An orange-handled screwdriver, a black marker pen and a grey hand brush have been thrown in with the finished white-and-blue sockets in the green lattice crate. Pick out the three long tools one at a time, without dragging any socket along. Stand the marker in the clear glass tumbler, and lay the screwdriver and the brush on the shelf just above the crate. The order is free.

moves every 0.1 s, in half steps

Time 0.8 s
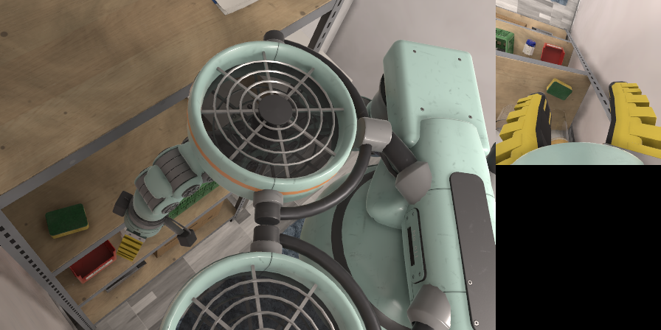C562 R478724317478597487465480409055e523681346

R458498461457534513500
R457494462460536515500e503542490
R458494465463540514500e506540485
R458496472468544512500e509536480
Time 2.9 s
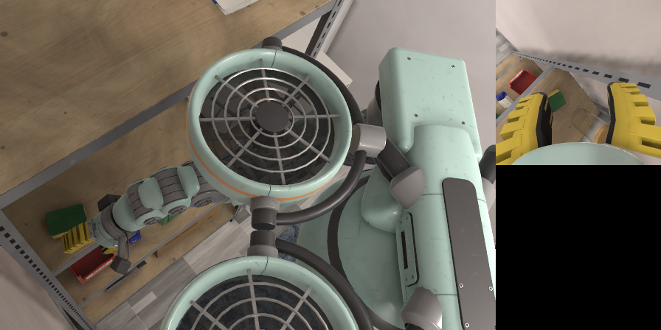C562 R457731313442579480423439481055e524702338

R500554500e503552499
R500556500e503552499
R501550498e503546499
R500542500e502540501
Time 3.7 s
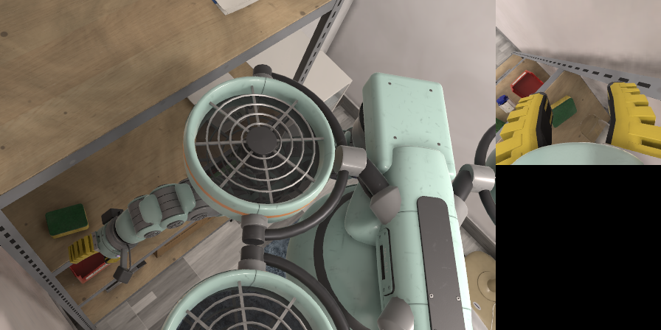C562 R457750314442579480423439481055e524721338

R500542500e500542500
R500542500e500542500
R500542500e500544500
R500546500e500546500
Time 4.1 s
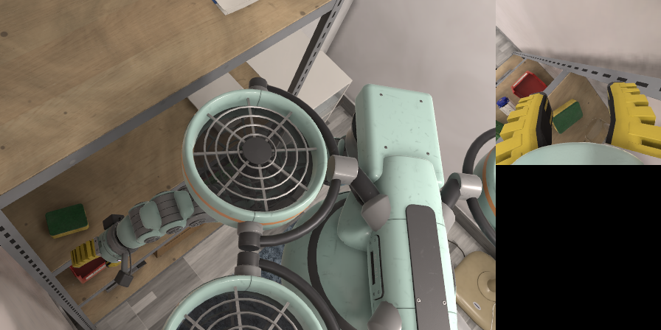C562 R457759314442579480423439481055e524729338

R501546498e500546500
R500544500e500544500
R500542500e500544500
R500544500e500546500
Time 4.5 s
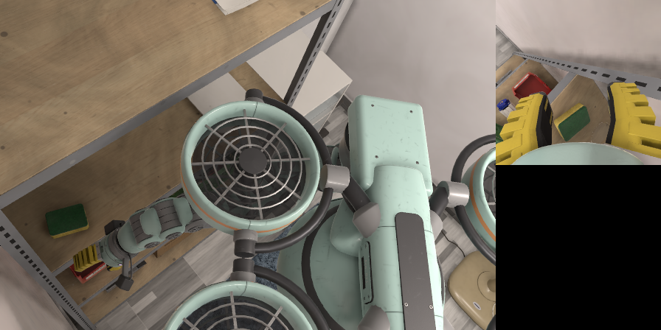C562 R457768314442579480423439481055e524738338

R500548500e500548500
R500548500e500548500
R500546500e500546500
R500540500e500542500
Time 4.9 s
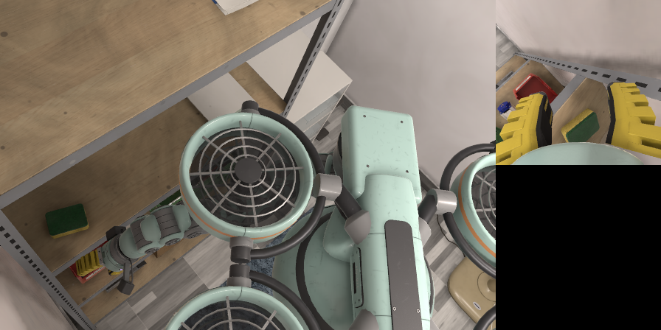C562 R457777313442579480423439481055e524748338

R500528500e499532502
R500516500
hold
hold
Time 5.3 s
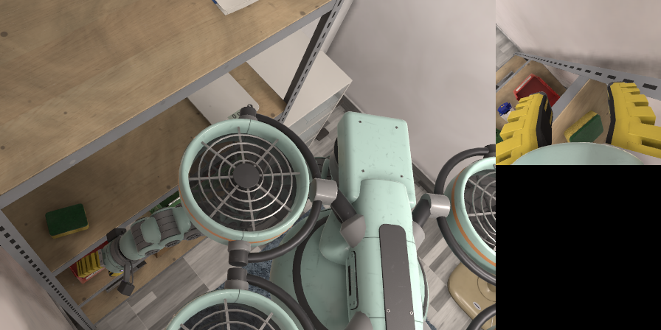C562 R457780314442579480423439481055e524752338

hold
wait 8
R500502500
R500506500
R500512500e501514498
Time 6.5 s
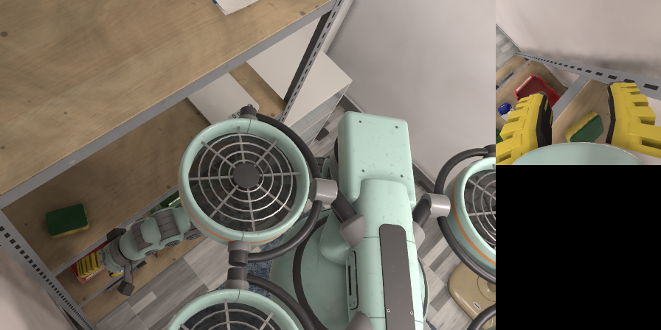C562 R457780314442579480423439481055e524753338

R500518500e501522498
R501526498e500528500
R500530500e500530500
R499538502e500538500
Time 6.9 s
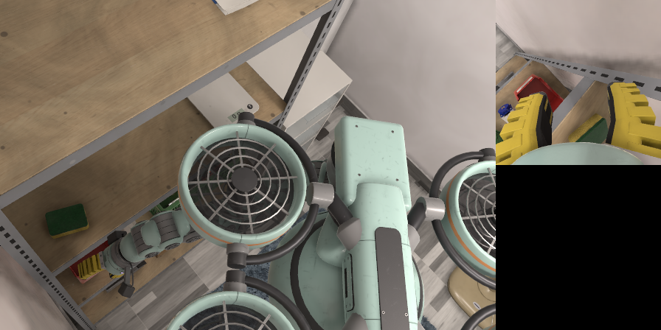C562 R457785313442579480423439481055e524758338

R500544500e500544500
R500554500e502550501
R500556500e503552499
R500550500e503548499
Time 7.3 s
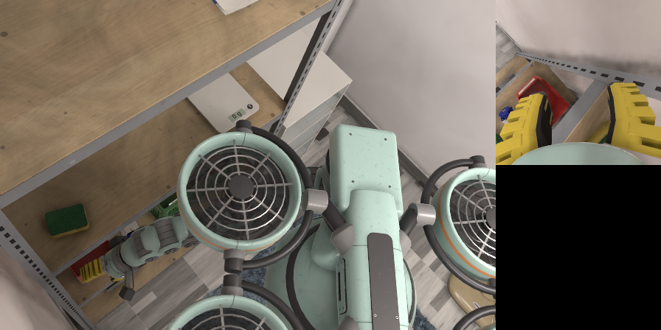C562 R457795314442579480423439481055e524767338

R500546500e503546499
R500540500e500542500
R500544500e500544500
R500542500e500542500
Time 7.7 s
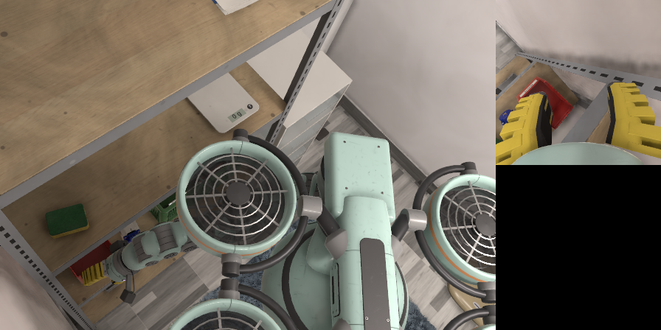C562 R457804313442579480423439481055e524776338

R500542500e500540500
R500538500e500538500
R500540500e500540500
R500540500e500540500
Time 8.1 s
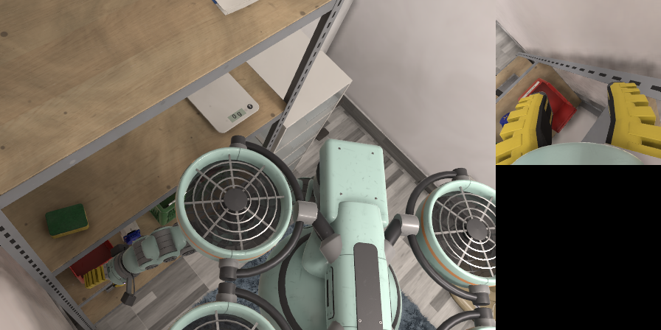C562 R457812314442579480423439481055e524784338

R500542500e500540500
R500534500e500536500
R500538500e500540500
R501542498e500542500
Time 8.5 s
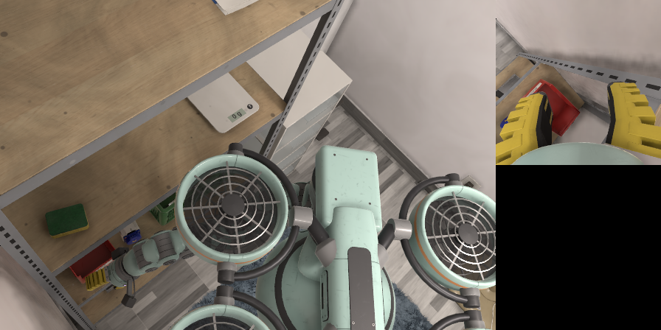C562 R457820314442579480423439481055e524792338

R500544500e500544500
R499540502e500542500
R500542500e500542500
R500544500e502542501
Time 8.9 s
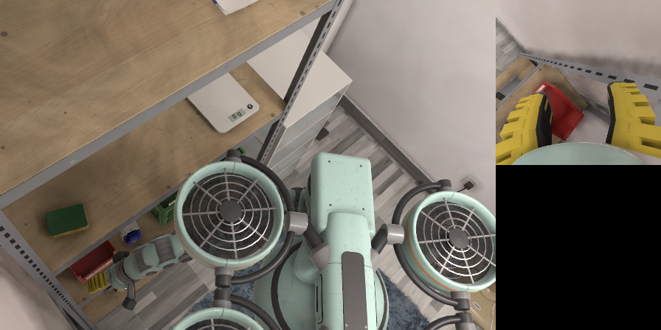C562 R457829313442579480423439481055e524801338

R500544500e500542500
R500540500e500540500
R501538498e500540500
R500544500e500544500
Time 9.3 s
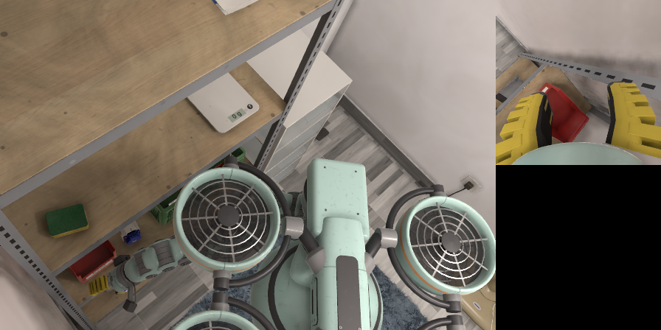C562 R457837314442579480423439481055e524809338

R500546500e500546500
R500544500e500544500
R500540500e500542500
R500542500e500544500
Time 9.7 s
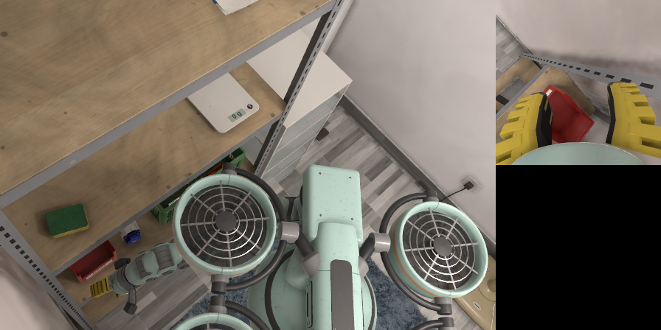C562 R457846314442579480423439481055e524818338

R500546500e500546500
R500548500e500546500
R500542500e500542500
R500542500e500542500
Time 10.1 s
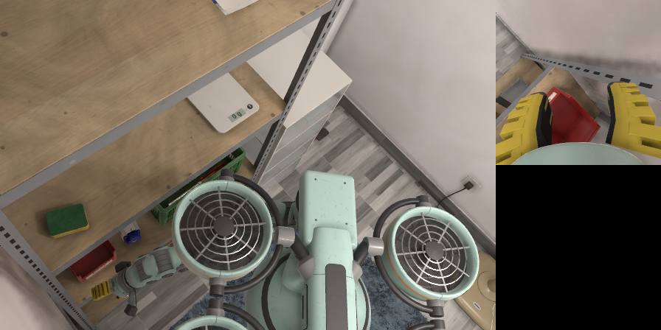C562 R457855314442579480423439481055e524827338

R500540500e500542500
R500544500e500544500
R500544500e500544500
R500544500e500544500
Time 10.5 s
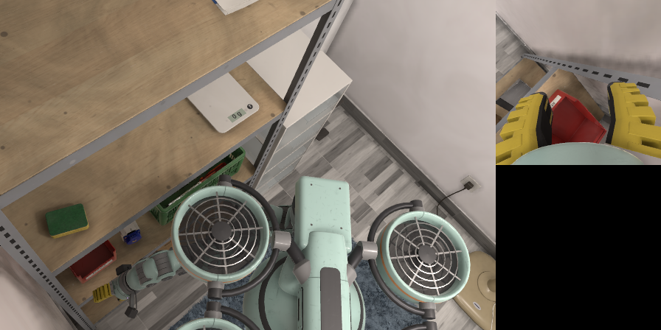C562 R457864314442579480423439481055e524836338

R500544500e500544500
R500546500e500544500
R500542500e500542500
R500540500e500540500
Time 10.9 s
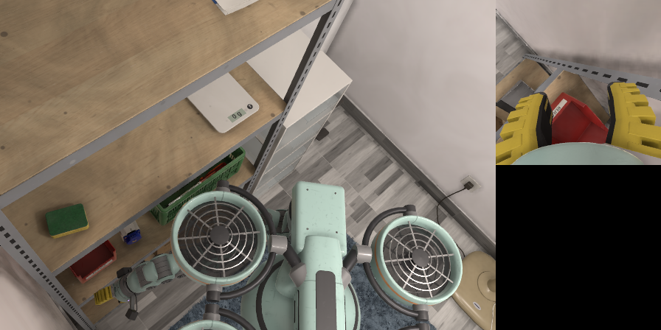C562 R457872313442579480423439481055e524844338

R500536500e500538500
R501532498e500534500
R500524500e497530501
R500516500
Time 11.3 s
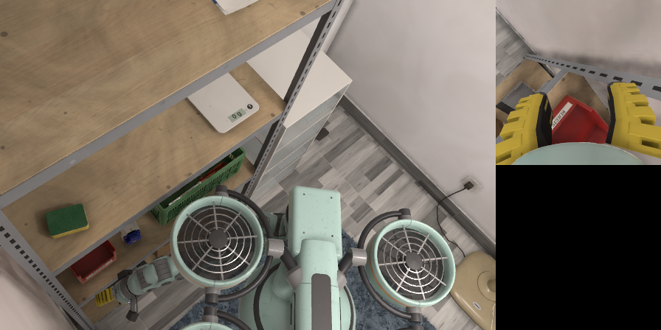C562 R457879313442579480423439481055e524851338

R500510500
R500504500
hold
hold
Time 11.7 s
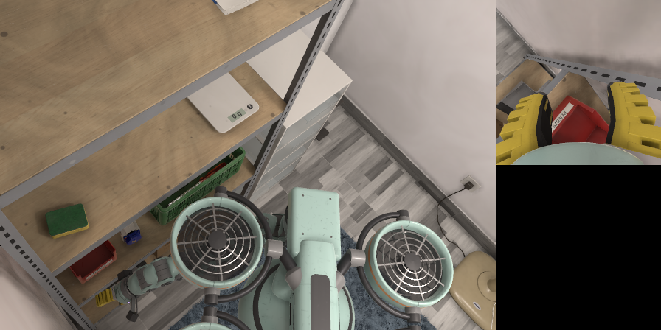C562 R457880313442579480423439481055e524853338

R490502522500506500500
R483504548498510499500
R473504579497516501500
R471506594497518501500
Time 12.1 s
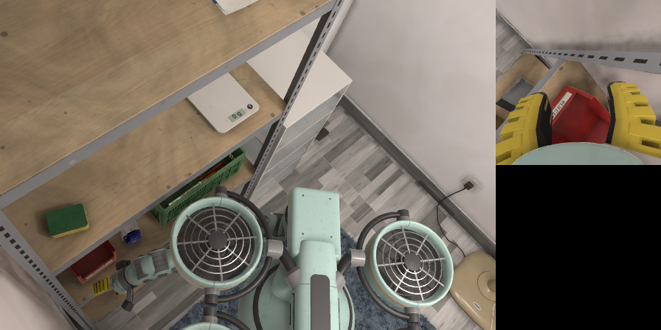C562 R453881324440579484422439487055e522853342

R471506607497522501500
R475506612497522501500
R480504615498524504500
R485504615500522504500
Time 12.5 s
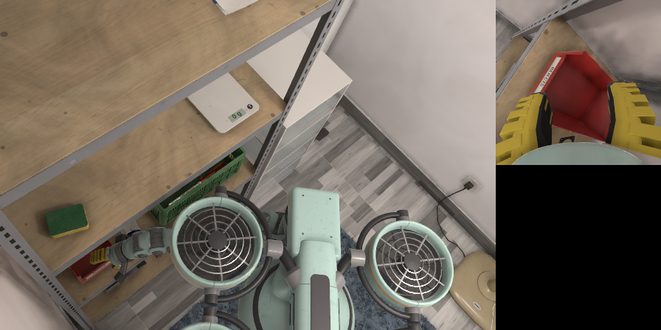C562 R449881347437578492422437501055e520855353

R490504613501522503500
R494506615501522503500
R500504616503524504500
R507502616505522503500
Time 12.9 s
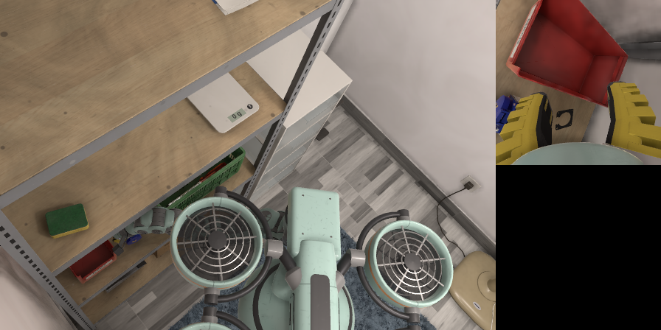C562 R448882367436576501424436511055e520857364

R511498616508522502500
R514494615508522502500
R520492614508522502500
R527492613509522500500
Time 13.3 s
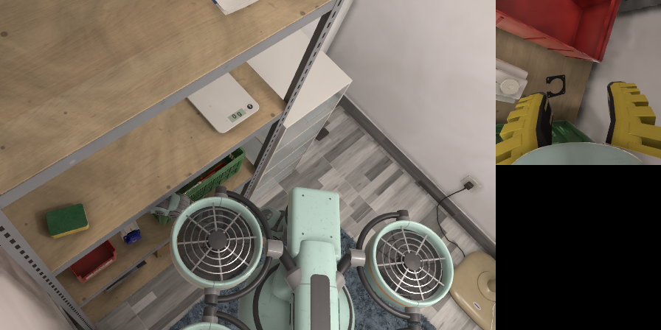C562 R452881393436575517428434520055e522859373

R534492612508522498500
R539492608509524496500
R543492608510524494500
R549498602509524491500
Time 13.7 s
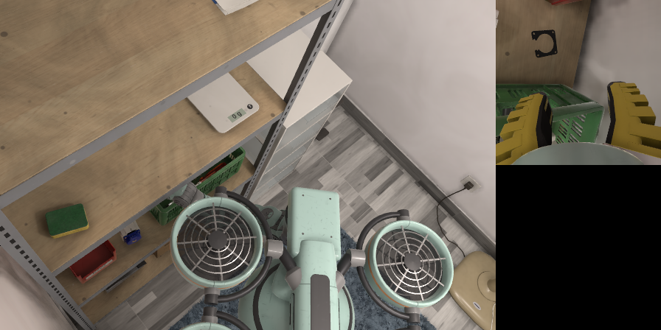C562 R460879415442575531430434527055e524859382

R557510600508526486500
R563522592506526481500
R569536582505526475500
R572544572502526471500
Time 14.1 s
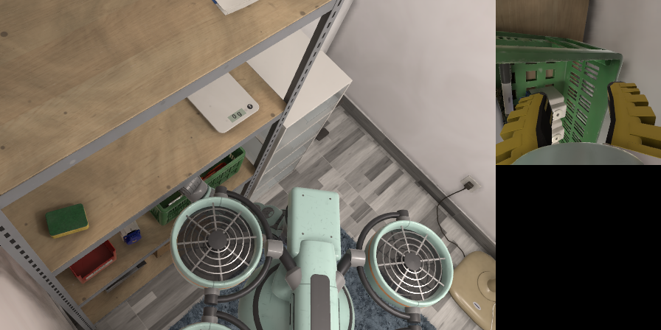C562 R473884433460581543427443538055e526860390

R574550561500526470500
R575550550500526470500
R575548541499526468500
R574546532499526468500
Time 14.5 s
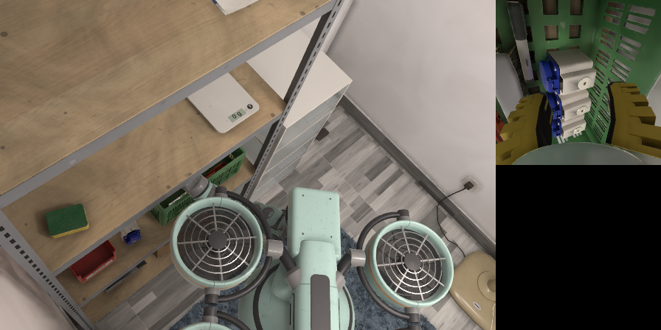C562 R486893442482586547425457550055e528862395

R575544525498524467500
R577542517498524467500
R577538513498524467500
R576536507497524469500
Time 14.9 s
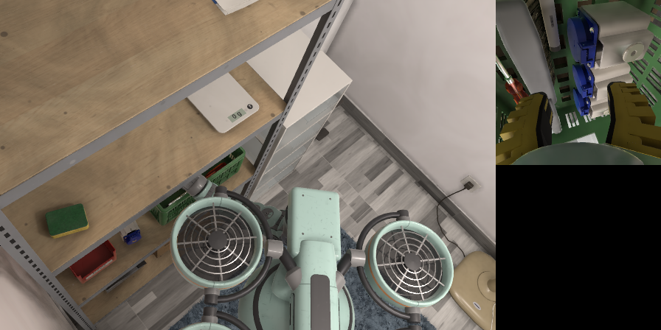C562 R503902446513588546427477565055e528864397

R573534504497522469500
R567530503498520471500
R552522501496516477500
R538516501497512485500
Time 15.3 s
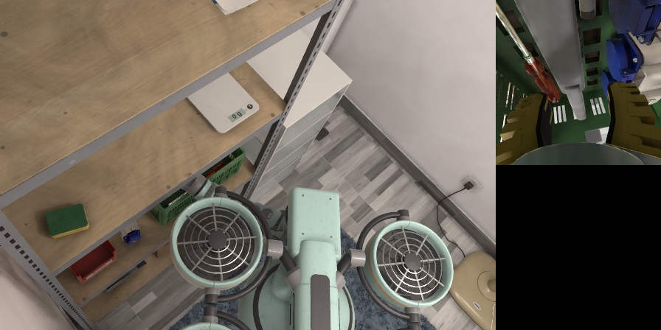C562 R516908447534585541434491574055e529867398

R521508500499506490500
hold
hold
hold
R500500500
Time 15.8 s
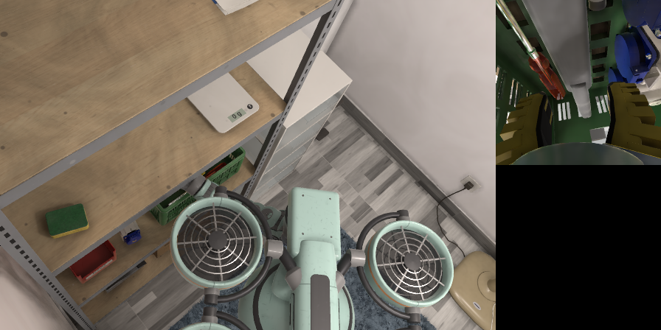C562 R517909447538584540435493575055e529867399

R500508500
R499524502
R495538504
R494548506
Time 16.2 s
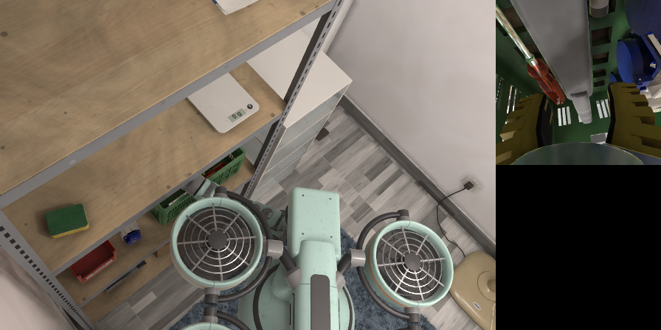C562 R517912447538583540435493576055e529868399

R496548503
R500542500
R501528498
hold
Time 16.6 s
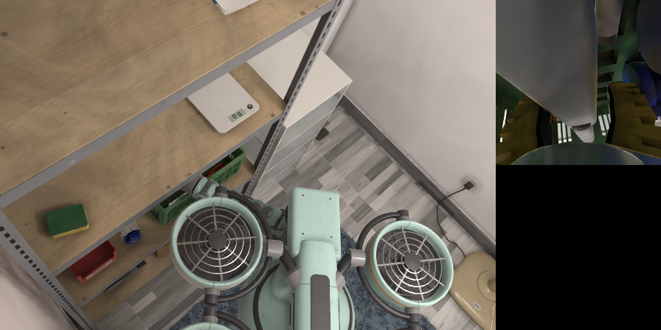C562 R517921447538583540435493576055e528867401

hold
hold
hold
R500500500500500500460
R500500500500500500460
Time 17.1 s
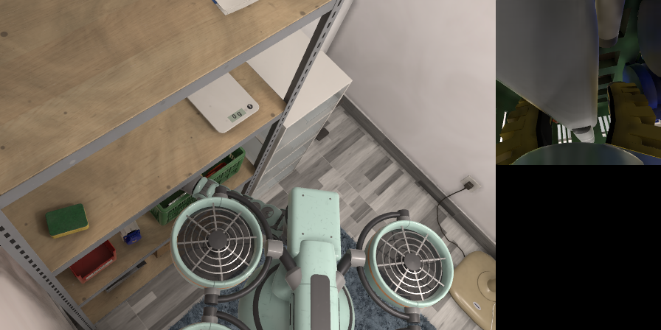C562 R517921447538583540435493576055e528868401

R500500500500500500460
hold
R500500500500500500460
R500500500500500500460
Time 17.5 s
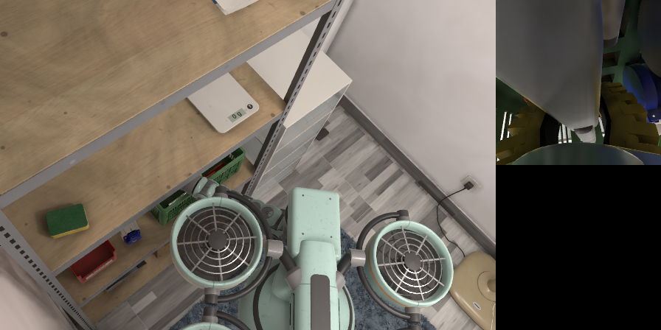C562 R517921447538583540435493576035e528868401

R500500500500500500465
hold
R500498500
R497480496
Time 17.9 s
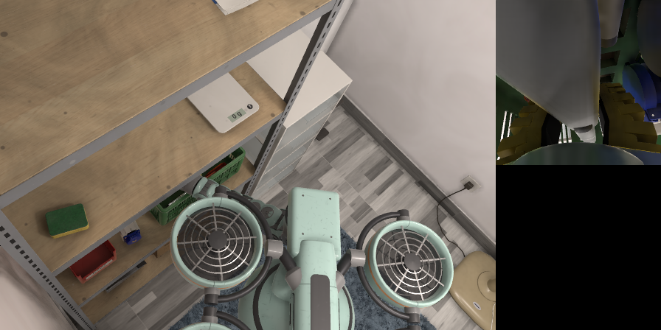C562 R517921447538583540435493576033e528868401

R492454493
R479428493501500507500
R463414496499500515500
R451414503499500527500
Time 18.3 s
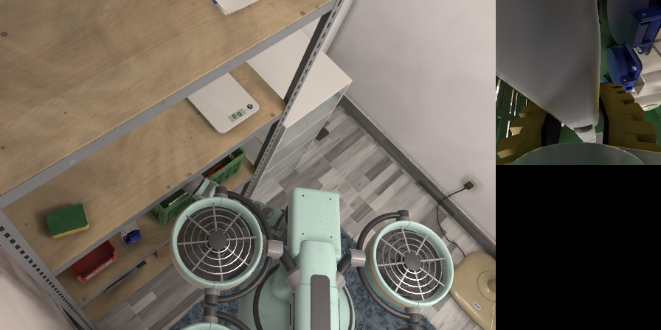C562 R512907446532586540435489575033e527865399

R442422509499500536500
R443436512498498540500
R443446512498498540500
R447458510499498538500
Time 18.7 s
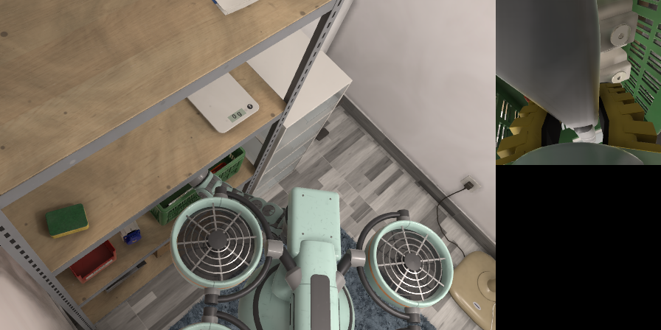C562 R501895448507592539440473575033e528857402

R446464507500498541500
R446468502500496541500
R449474497500494541500
R449476488501494539500
